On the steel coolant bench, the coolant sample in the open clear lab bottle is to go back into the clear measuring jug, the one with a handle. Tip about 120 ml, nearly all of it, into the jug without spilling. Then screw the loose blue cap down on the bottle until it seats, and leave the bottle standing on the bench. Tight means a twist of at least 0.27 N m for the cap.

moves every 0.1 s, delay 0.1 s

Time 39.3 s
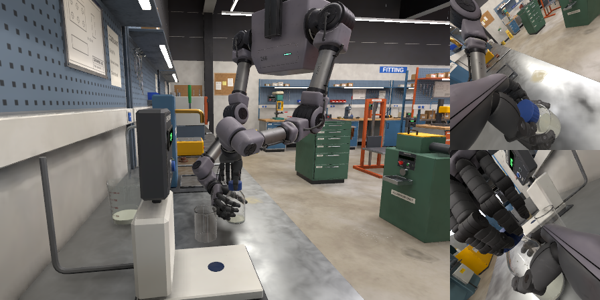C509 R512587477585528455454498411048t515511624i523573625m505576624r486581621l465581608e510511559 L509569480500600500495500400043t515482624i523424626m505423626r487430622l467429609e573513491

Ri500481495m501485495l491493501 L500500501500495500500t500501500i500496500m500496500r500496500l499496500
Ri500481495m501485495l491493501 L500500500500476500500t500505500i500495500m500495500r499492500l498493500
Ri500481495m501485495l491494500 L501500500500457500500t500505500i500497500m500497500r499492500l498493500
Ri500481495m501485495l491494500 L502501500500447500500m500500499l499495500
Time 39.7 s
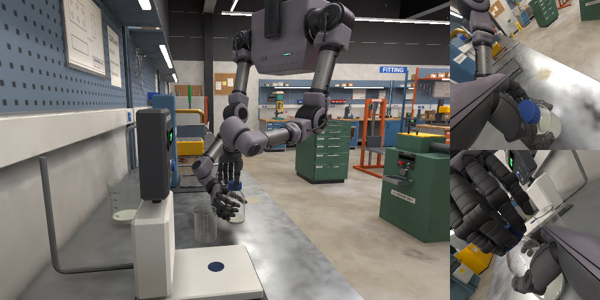C509 R512587477585528455454498411048t515511624i523573625m505576624r486581621l465581608e510511559 L508568480500600500527500404052t515486624i523420626m505419626r487423622l465422610e579514493

Ri500481495m501485495l491494500 L501500500500444501500t500501500m500502500
Ri500481495m501485495l491493501 L500500500500444501500t500499500
Ri500481495m501485495l491493501 L500500500500444501500t500496500i500502500m500502500r500502500l500502500
Ri500481495m501485495l491493501 L500500501500444501500t500494500i500505500m500505500r500505500l501504500
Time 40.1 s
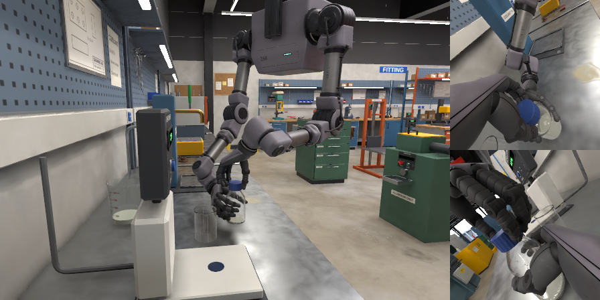C509 R512587477585528455454498411048t515511624i523573625m505576624r486581621l465581608e510511559 L508569480501600500588499453050t515486624i523420626m505421625r486421622l465421610e596516504

Ri500481496l491494501 L501500501500450501500m500505500l501504500
Ri500481496l491494501 L501500500499469501500t500495500i499506500m500505500r500505500l501504500
Ri500481495m501485495l491494501 L500500499499493500500t500501500i499506500m500501500r500505500l501504500
Ri500481495m501485495l491494500 L500500499499523500500t501487498i499507499m500504499l501505500
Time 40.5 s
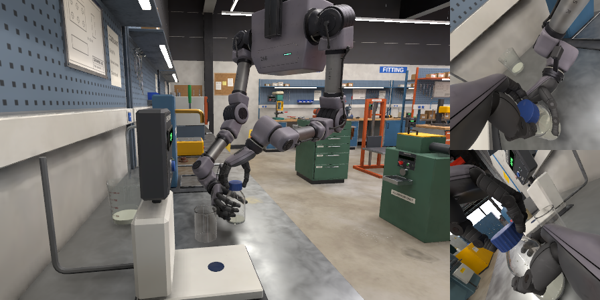C509 R512587477585528455454498411048t515511624i523573625m505576624r486581621l465582608e510511559 L508569480500600500600500496042t515482625i523426626m505424626r487427622l466426610e602514515

Ri500481495m501485495l491494500 L500500499499544500500t503472493i499513497m500507498r500503500
Ri500481495m501485495l491494500 L500500499500554500500t503463488i499518495m500510497
Ri500481495m501485495l491494501 L499500499500557500500
Ri500481496l491493501 L499500499500557500500t503464487i498521494m500513496r500503500l501503500
